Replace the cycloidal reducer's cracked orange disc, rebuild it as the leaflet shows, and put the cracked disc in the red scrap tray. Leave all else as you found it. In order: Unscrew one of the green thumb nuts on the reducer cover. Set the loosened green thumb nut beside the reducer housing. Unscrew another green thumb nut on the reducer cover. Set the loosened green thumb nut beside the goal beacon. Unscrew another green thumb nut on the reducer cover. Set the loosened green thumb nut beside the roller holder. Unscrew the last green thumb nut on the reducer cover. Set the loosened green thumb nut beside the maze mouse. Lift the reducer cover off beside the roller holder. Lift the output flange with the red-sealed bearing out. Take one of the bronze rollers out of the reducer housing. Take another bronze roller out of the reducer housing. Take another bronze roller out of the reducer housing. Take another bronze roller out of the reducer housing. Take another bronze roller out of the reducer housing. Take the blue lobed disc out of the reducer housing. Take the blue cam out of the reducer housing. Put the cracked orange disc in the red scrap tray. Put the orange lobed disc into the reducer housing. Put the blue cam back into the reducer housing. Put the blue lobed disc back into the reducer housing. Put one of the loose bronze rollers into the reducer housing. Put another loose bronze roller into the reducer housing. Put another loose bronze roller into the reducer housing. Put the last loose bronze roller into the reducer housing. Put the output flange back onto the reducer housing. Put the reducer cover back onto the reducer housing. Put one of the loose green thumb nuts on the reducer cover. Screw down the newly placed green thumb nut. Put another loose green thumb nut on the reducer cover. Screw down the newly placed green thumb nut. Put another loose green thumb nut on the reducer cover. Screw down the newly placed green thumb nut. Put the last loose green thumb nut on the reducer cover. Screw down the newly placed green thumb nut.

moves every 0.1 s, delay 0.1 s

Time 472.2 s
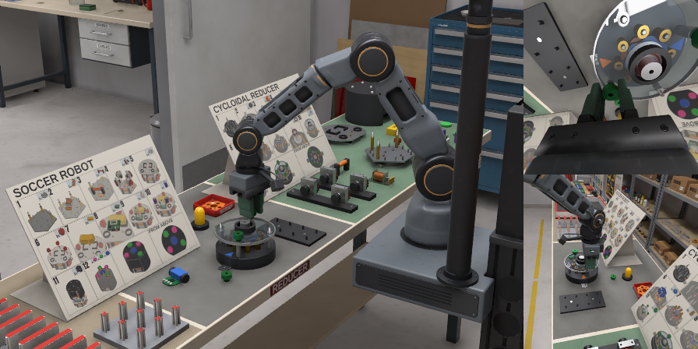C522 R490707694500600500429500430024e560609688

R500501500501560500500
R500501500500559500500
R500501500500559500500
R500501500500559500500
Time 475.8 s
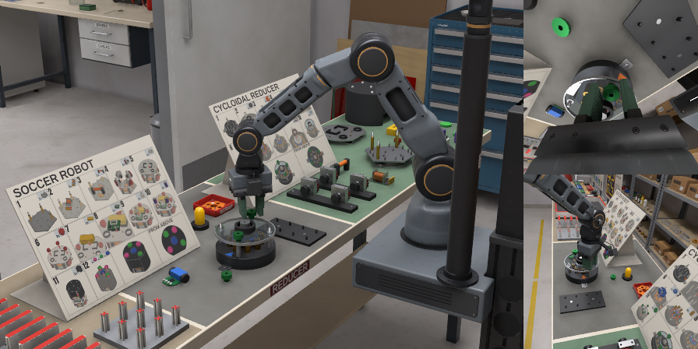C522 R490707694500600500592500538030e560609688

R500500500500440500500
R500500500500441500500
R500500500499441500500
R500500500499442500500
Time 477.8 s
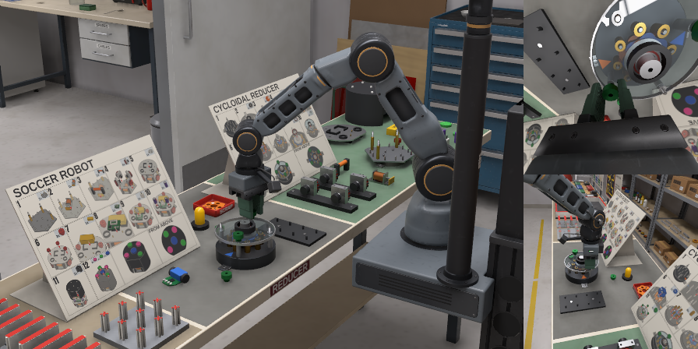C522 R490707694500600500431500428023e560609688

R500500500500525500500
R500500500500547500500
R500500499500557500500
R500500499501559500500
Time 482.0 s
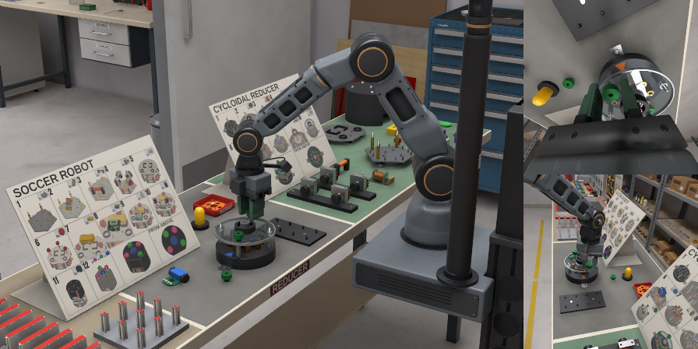C522 R490707694500600500575500434030e560609688

R500500501500440500500
R500499500500441500500
R500499500499442500500
R500500500499441500500
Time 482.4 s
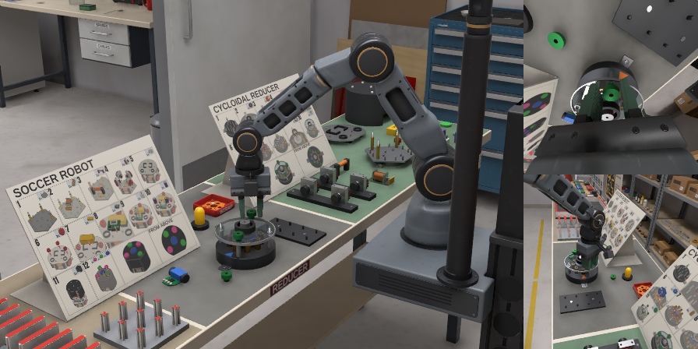C522 R490707694500600500599500517030e560609688

R500500500499440500500
R501500500500441500500
R500500500500441500500
R500500500499442500500
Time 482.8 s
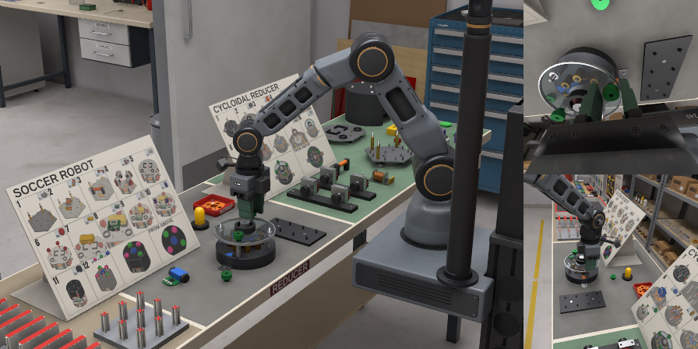C522 R491707694500600500548500588030e560609688

R500500500499441500500
R500500501500441500500
R500500500500442501500
R500500500499441500500
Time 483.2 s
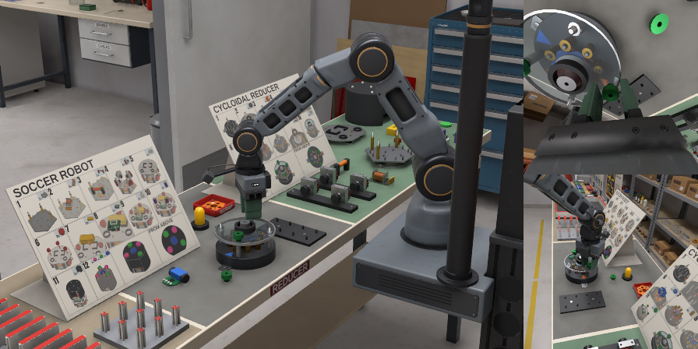C522 R490707694500600500462500593030e560609688

R500500500499441500500
R500500500500441500500
R500500500500440500500
R500500500499441500500
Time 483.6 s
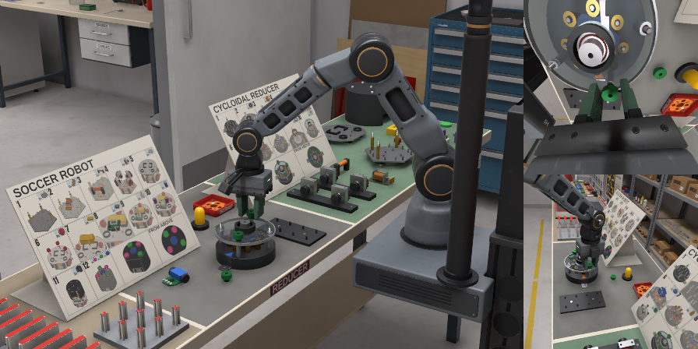C522 R490707694500600500404500528030e560609688

R500500500499441500500
R500500500500441501500
R500500500500445501488
R501500500500466500500
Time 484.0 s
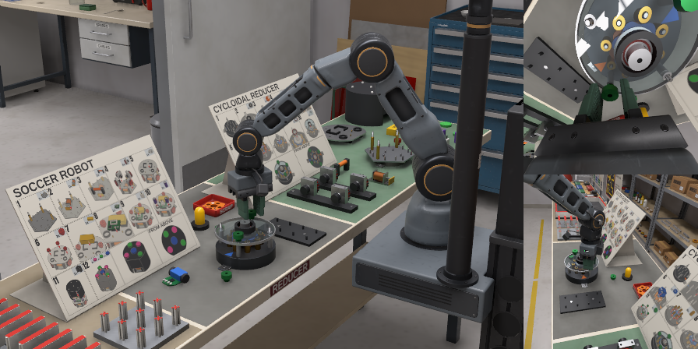C522 R490707694500600500417500444030e560609688

R500500500500488500500
hold
hold
hold
R499499500500505500500
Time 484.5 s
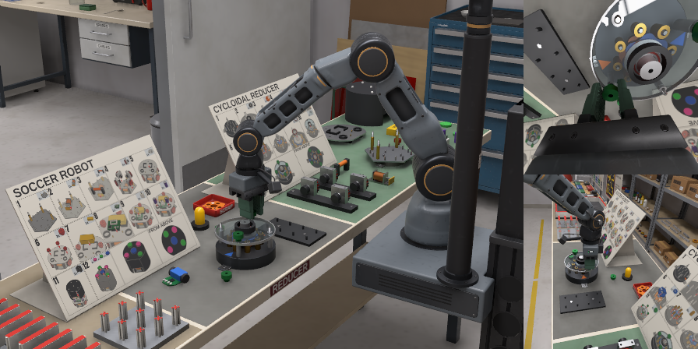C522 R491707694500600500431500428023e560609688

R499500500500525500500
R500500500500547500500
R500500500500558500500
R500500500500560500500
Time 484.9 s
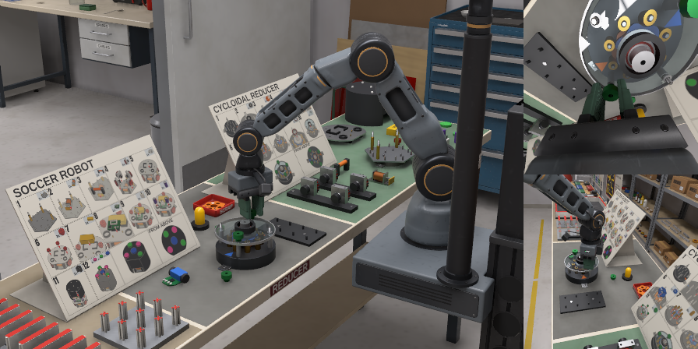C522 R491707694500600500410500457023e560609688

R500500500501559500500
R500500500501559500500
R500500500500559500500
R500500500500558500500
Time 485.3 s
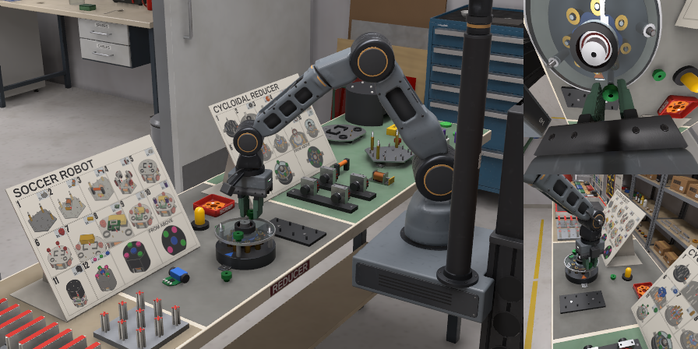C522 R491707694500600500410500545023e560609688

R500500500500560500500
R500500500500560500500
R500500500500559500500
R500500500500559499500
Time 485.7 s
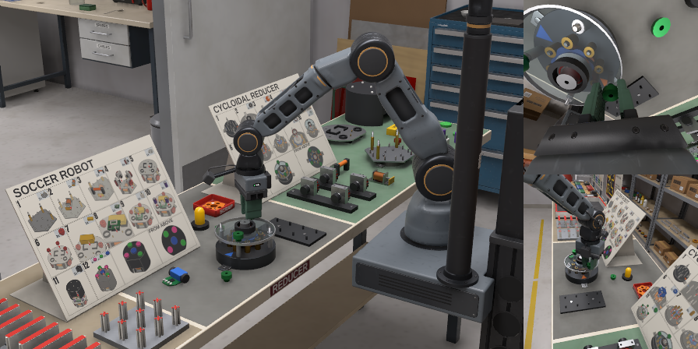C522 R491707694500600500478500598023e560609688

R500500500500559499500
R500500500501558500500
R500500500501559500500
R500500500501559500500
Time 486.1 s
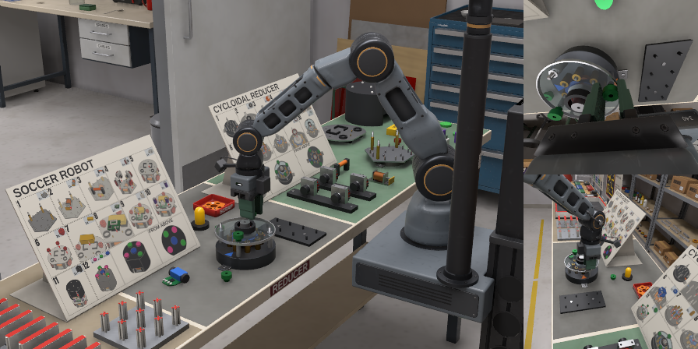C522 R491707694500600500562500578023e560609688

R500500500500559500500
R500500500500559500500
R500500500500559500500
R500500500500559499500
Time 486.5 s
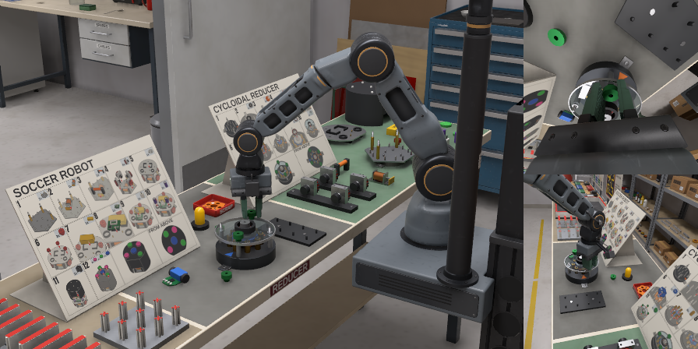C522 R491707694500600500600500501023e560609688

R500500500500559499500
R500500500501560500500
R499500500501559500500
R499500500500554500510
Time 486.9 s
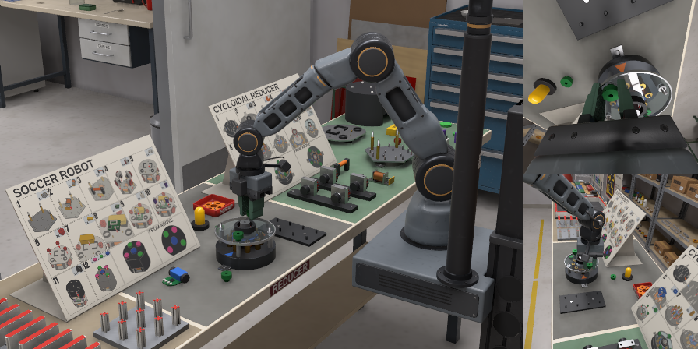C522 R491707694500600500563500422023e560609688

R499500500500535500507
hold
hold
R499499500500500500500
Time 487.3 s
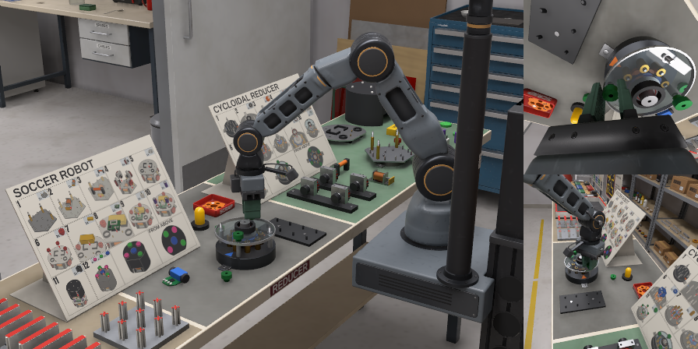C522 R491707694500600499515499401023e560609688

hold
hold
R500500500
R501500500500495500500
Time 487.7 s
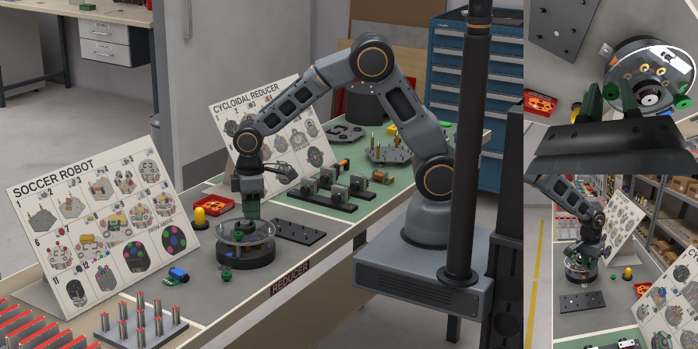C522 R490707694500600499514499401030e560609688

R500500500500475500500
R500500500500453500500
R500500500500443500500
R500500500500441500500
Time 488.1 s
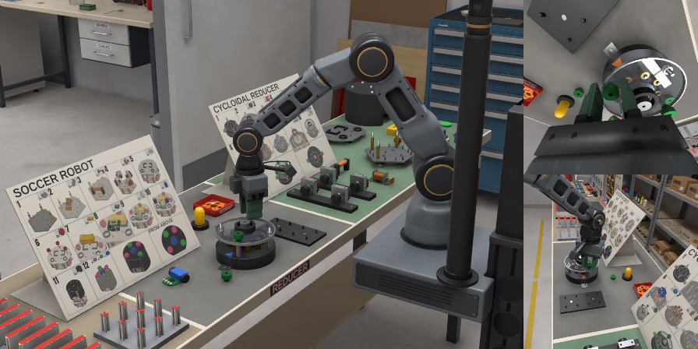C522 R490707694500600500549500413030e560609688

R500500500499441500500
R500500500499441500500
R500500501499441500500
R500500500500441500500
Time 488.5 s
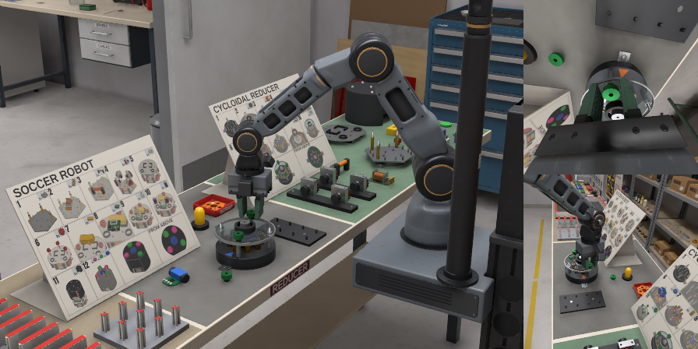C522 R490707694500600500599500484030e560609688

R500500500500440500500
R500500500499441500500
R500500500499441500500
R500500500499441500500
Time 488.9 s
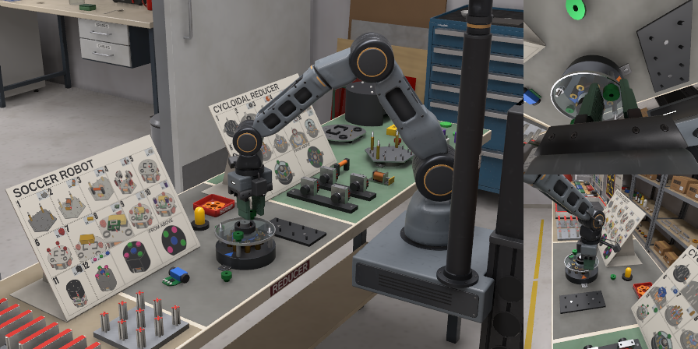C522 R490707694500600500574500567030e560609688

R500500500500441500500
R500500500500442501500
R501500500499441500500
R501500500499441500500
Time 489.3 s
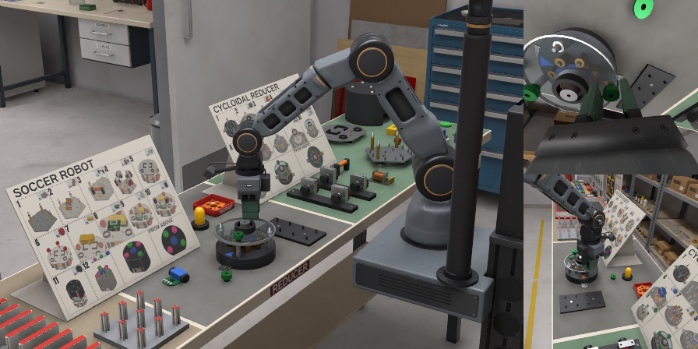C522 R490707694500600500494500600030e560609688

R500500500500441500500
R500500500500441500500
R500500500499442500500
R500500501499441500500
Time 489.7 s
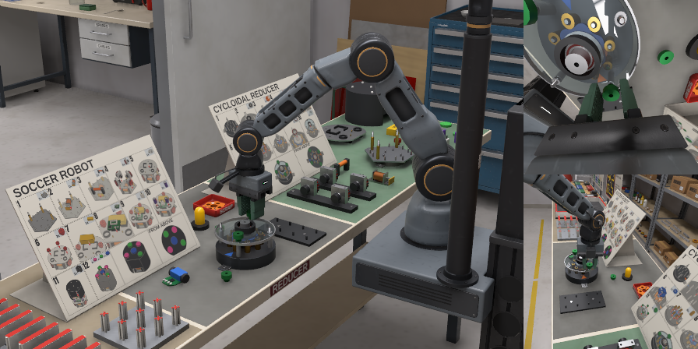C522 R491707694500600500418500558030e560609688

R500499501500441501500
R500500500500441501500
R500500499499442500500
R500500500499445500488
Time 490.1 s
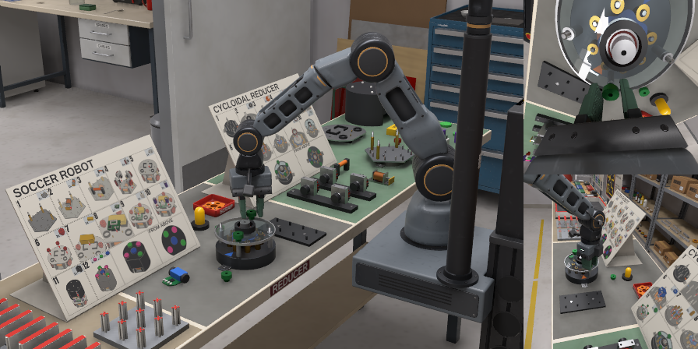C522 R491707694500600500404500473030e560609688

R500500501500466500500
hold
hold
hold
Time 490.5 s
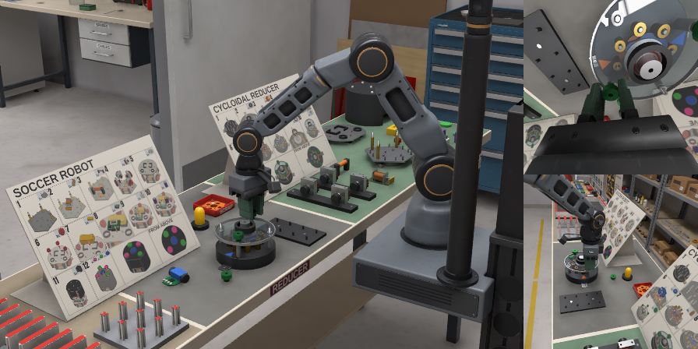C522 R490707694500600500431500428024e560609688

R500500500500500500500
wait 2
R500500500500525500500
R500500500500550500500
R500500500501559500500
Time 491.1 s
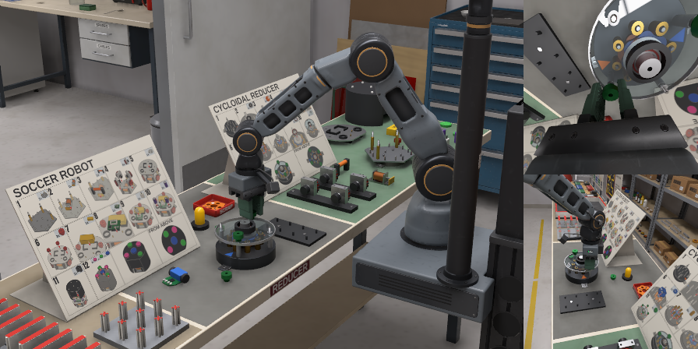C522 R491707694500600500421500439023e560609688

R500500500501558500500
R500500500500559500500
R500500499500559500500
R500500500500559500500
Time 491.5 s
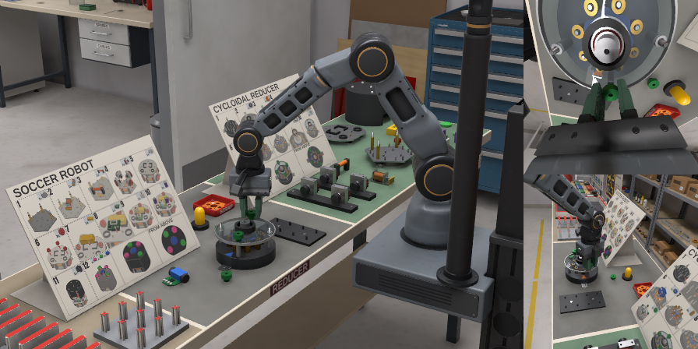C522 R491707694500600500403500523023e560609688

R499500500500559500500
R499500500500559500500
R499500500500559499500
R500500500500559499500
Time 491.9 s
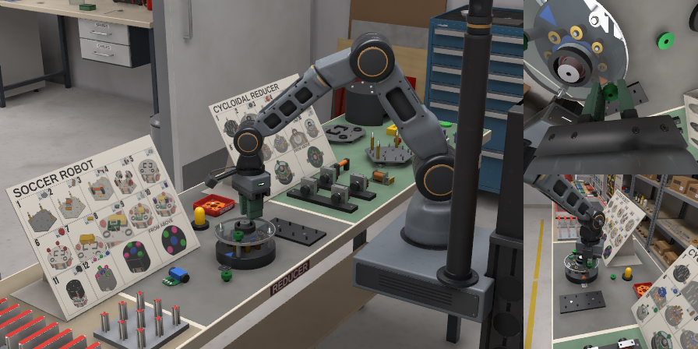C522 R491707694500600500457500590023e560609688

R500500500501560500500
R500500500501559500500
R500500500501559500500
R500500500500560499500
